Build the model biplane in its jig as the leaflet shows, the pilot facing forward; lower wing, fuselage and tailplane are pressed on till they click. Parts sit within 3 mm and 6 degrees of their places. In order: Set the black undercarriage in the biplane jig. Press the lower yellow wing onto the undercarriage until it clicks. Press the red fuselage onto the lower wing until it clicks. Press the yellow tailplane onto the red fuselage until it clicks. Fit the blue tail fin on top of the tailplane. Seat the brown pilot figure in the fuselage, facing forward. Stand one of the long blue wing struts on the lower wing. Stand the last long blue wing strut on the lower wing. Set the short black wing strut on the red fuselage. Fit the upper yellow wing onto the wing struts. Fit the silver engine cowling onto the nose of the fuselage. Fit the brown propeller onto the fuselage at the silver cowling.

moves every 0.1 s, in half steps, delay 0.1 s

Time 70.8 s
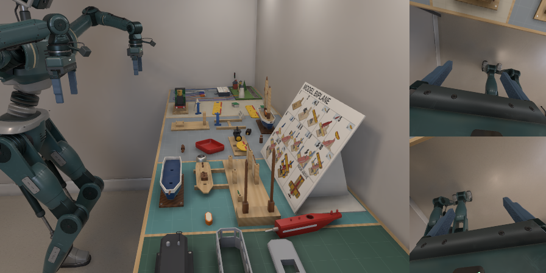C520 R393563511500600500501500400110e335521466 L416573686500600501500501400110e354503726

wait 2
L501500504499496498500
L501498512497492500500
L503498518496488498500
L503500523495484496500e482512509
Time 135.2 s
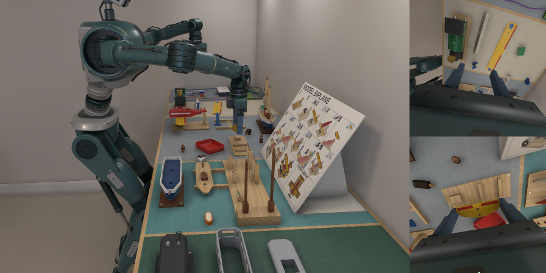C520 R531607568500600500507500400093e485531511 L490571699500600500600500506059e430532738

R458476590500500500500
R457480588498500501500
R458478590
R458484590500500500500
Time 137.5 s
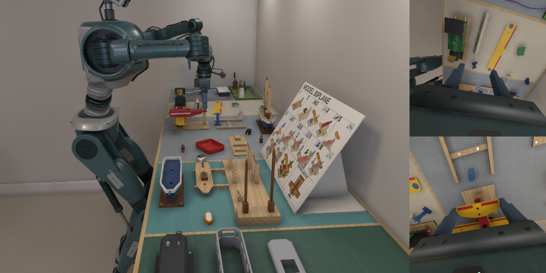C520 R501602630501600500507500400093e495530555 L490571699500600500600500506059e430532738

R499506496502500499500
R500504497502500499500
hold
hold
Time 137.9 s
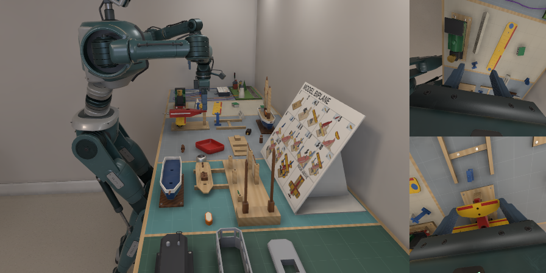C520 R501603629502600501507501400093e495530554 L490571699500600500600500506059e430532738

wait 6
R500502500
R500504500
R500506500
R500508500
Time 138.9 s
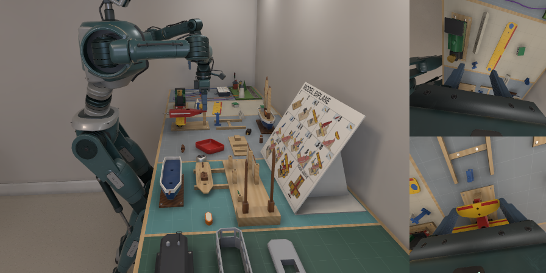C520 R501604629502600501507501400093e495531554 L490571699500600500600500506059e430532738

R500508500
R500508500
R500508500
R500510500
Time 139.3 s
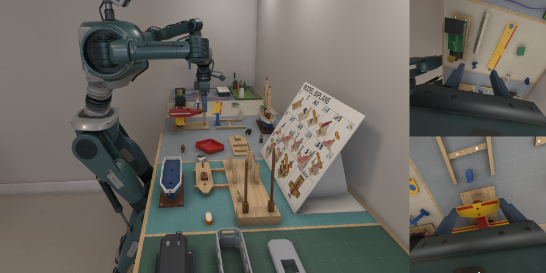C520 R501605629502600501507501400093e495532555 L490571698500600500600500506059e430532738

R500510500
R500510500
hold
R500508500500500500500
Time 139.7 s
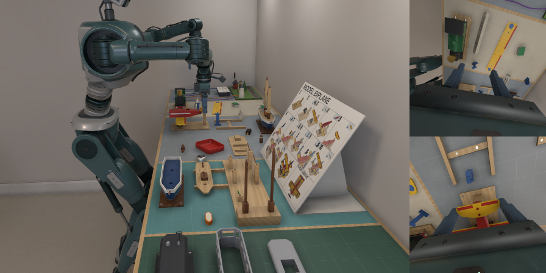C520 R501606629502600501507501400093e495533555 L490571698500600500600500506059e430532738

hold
hold
R500500500500500500500
hold
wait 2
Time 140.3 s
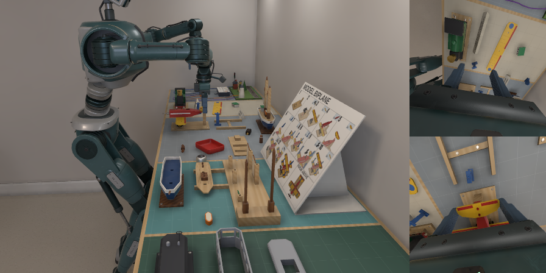C520 R501606629501600501507501400093e495533554 L490571699500600500600500506059e430532738

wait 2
R500506500
R500512500
R500518500
R500522500
R500524500
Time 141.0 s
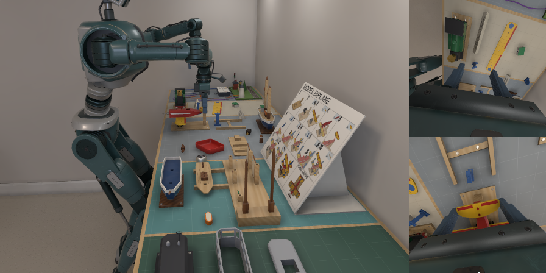C520 R501607629501600502507501400093e495533555 L490571698500600500600500506059e430532738

hold
R500522500
hold
R500520500
R500512500
R502502499500500500513
R502500499
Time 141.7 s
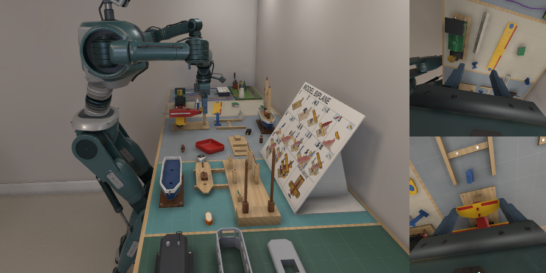C520 R501607629502600501507501400094e495533554 L490571699500600500600500506059e430532738

hold
hold
hold
hold
R498486501 L496504511500508500488
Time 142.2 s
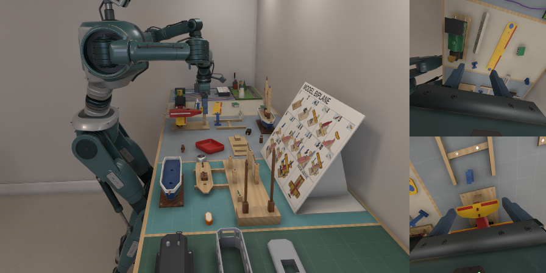C520 R501607629502600501507501400106e495533554 L490571699500600500600500506059e430532738

R499470498 L491508524500518500500
R500456487 L485512547500534500500
R500450470 L480516563500548500500
R499450443e499466443 L475520577500556500500
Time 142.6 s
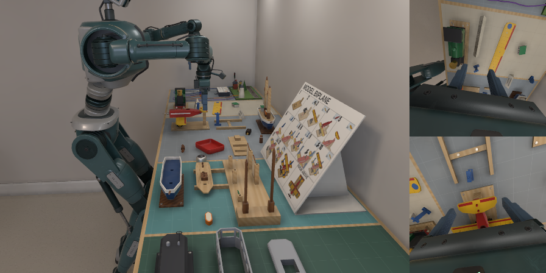C520 R501600627502600501507501400106e495529550 L488573706500600500599500487047e422532740

R498456418e494462419 L475522582500562500500
R499462403 L473522583500564500500
R498466398498500501500 L473522583501564502500
R500468397 L473520583501564502500
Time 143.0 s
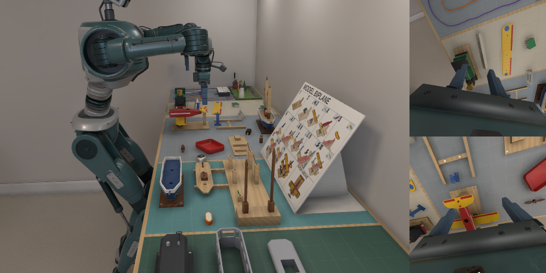C520 R501590609502600502507501400106e492522530 L482577724500600500583499444047e409531740

R498472396 L473522583500564500500
R498474396e457484404 L473522583500564500500
R498476398500500503500 L475522582502564499500
R498476398 L475522582502564499500
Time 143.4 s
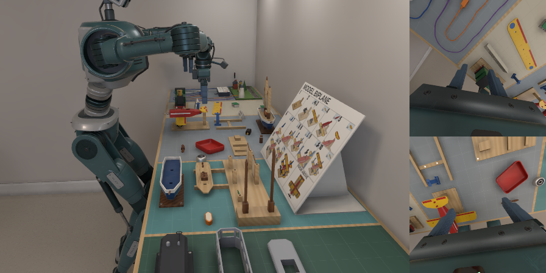C520 R501584586502600501507501400106e483519509 L476582742500600499548500412047e402529740

R498478396 L473522583500564500500
R498478396 L473520583500564500500
R500478397e429498431 L475522582502564499500
R500478397498500501500 L475522582502564499500
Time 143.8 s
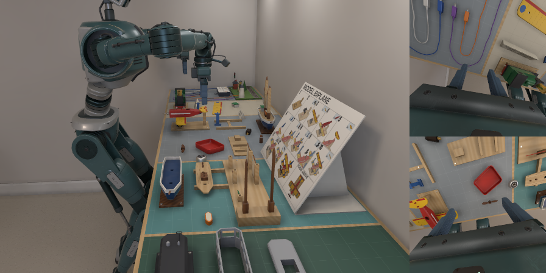C520 R501580566501600501507501400106e472520495 L471586758500600499508499400047e399528739

R498480398 L473522581503562500500
R498480398 L476518571501556502500
R499480400498500501500 L482516559500548500500
R500482407 L487512542502534499500
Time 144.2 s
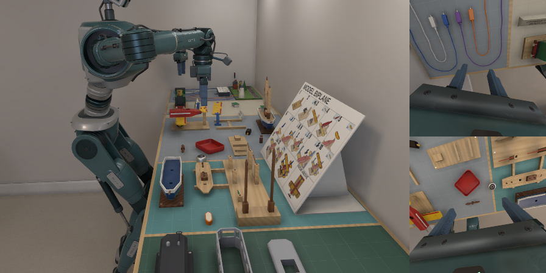C520 R501575543501600501507501400106e455522481 L466590775500600500464500407047e401529740

R499486420 L492506526502522499500
R500490444 L497502512
R500494467
R501498484
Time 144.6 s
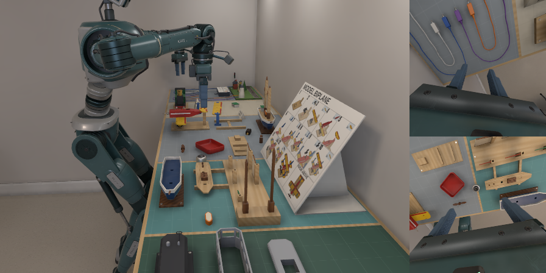C520 R501571526500600500507500400106e444525476 L463592782500600500448500415047e402529740

hold
hold
hold
B500500498
B498502491
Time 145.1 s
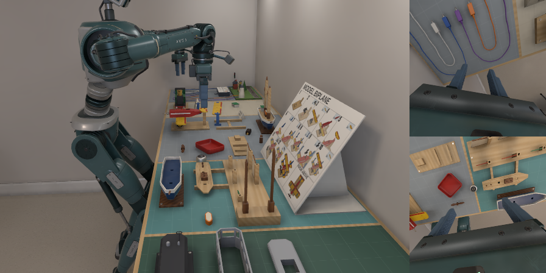C520 R501571524500600500507500400106e443525475 L464592782500600500448500415047e402529740

B496504481
B495506470
B493508461
B492509452
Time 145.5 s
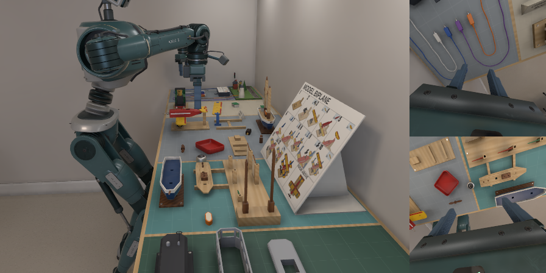C520 R494571519500600499500499400106e429525475 L474592779500600500442500418047e412529742

B490511444
B489513437
B488514431
B488515427
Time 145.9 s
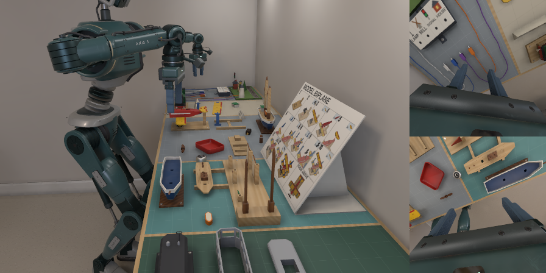C520 R472571509500600500482500402106e400525477 L499592768500600500429500430047e432529743

B487515424
B487516421
B487516420
B487516421
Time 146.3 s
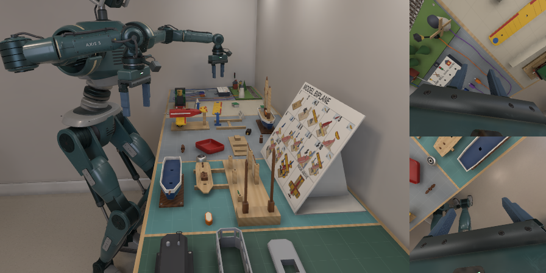C520 R446571502500600500462500407106e373525484 L525592751500600500416500446047e452529740

B487516423
B487515426
B488514430
B489513436
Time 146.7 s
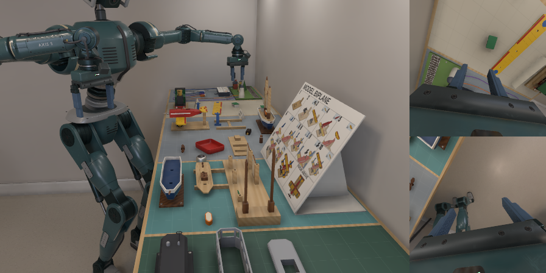C520 R415571502500600499442500419106e339525501 L550592725500600500406500467047e476529731

B491512443
B492510451
B493508460
B494506469
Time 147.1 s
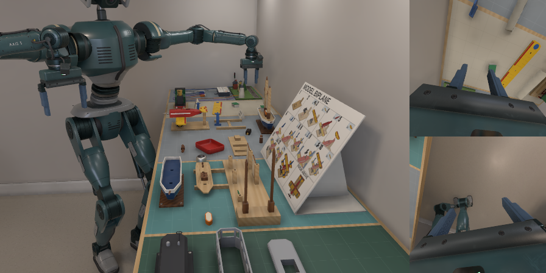C520 R392571506500600499428500430106e318525519 L565592701500600500401500484047e493529721

B496504478
B498502488
hold
hold
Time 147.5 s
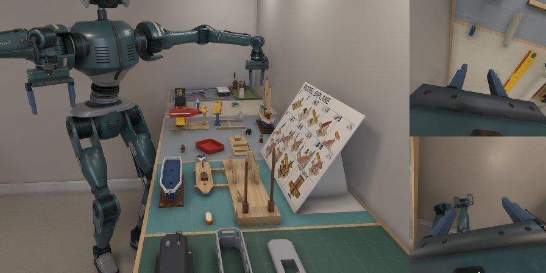C520 R383571509500600499423500436106e310525527 L569592691500600500400500492047e499529716

hold
hold
L504508495500502500500
L509516486500506500500
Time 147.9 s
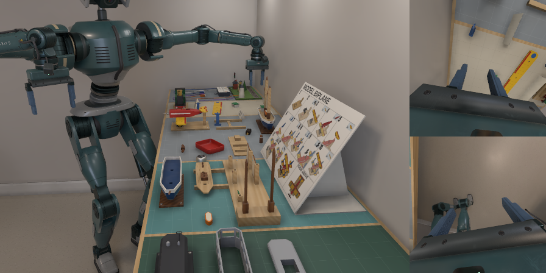C520 R383571509500600499423500436106e310525527 L569593691500600500400500492047e499529716

L517532472500510500500
L523544460500514500500
L528554451500518500500
L531558449500520500500
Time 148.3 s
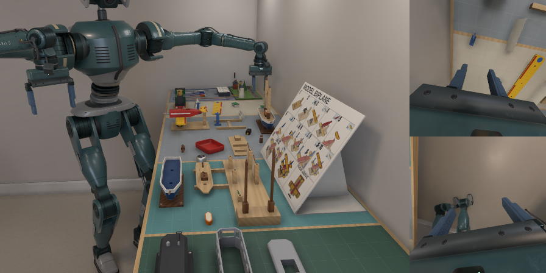C520 R383571509500600499423500436106e310525527 L574602683500600500400500502047e505533708

L528552454502518499500
L522542463502514499500
L516528475500510500500
L509518486500506500500
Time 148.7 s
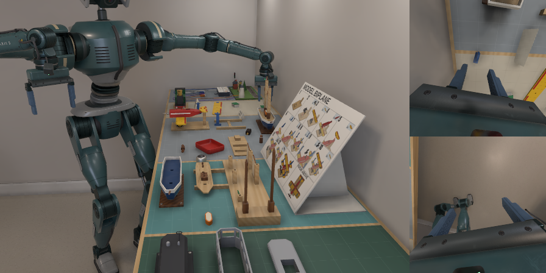C520 R383571509500600499423500436106e310525527 L579611676500600500401500513047e510537700

L504508492
hold
hold
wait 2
L500512500500502500480
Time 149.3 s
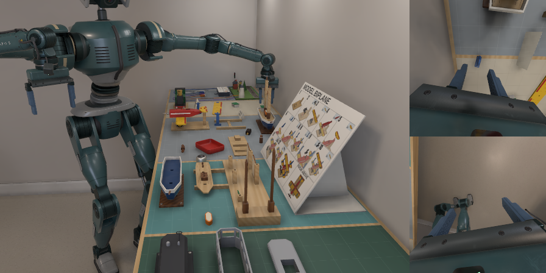C520 R383571509500600499423500436106e310525527 L580612674500600500401500514047e511539697

L500528500
L499546498
L499554498
L500546500
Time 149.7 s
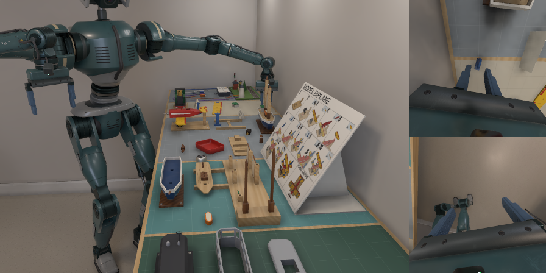C520 R383571509500600500423500436106e310525527 L580618674500600500401500515027e512541696

L501528502
L500512500
hold
hold
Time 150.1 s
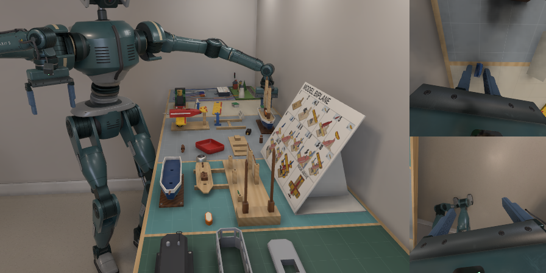C520 R383571509500600499423500436106e310525527 L580625674500600500401500515027e513544693

L500500500
hold
L500504500
L500506500
L500508500
L500508500
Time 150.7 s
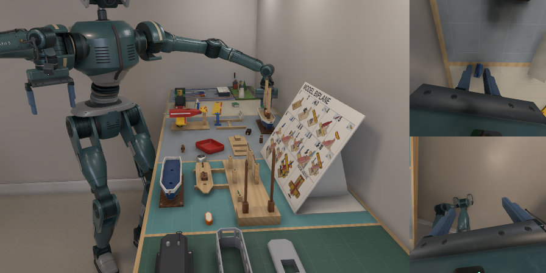C520 R383571509500600500423500436106e310525527 L580626674500600500401500515027e513544693

L500508500
L500500500
hold
hold
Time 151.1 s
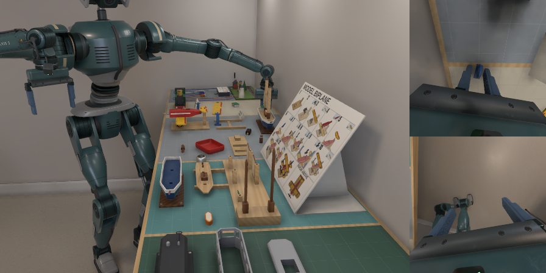C520 R383571509500600499423500436106e310525527 L580626674500600500401500515027e513545693

hold
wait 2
L500498500
L500496500500500500493
hold
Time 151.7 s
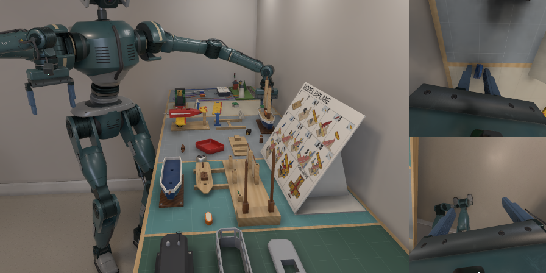C520 R383571509500600499423500436106e310525527 L580626674500600500401500515021e513544693

L500500500500500500493
hold
L499500498500500500494
hold
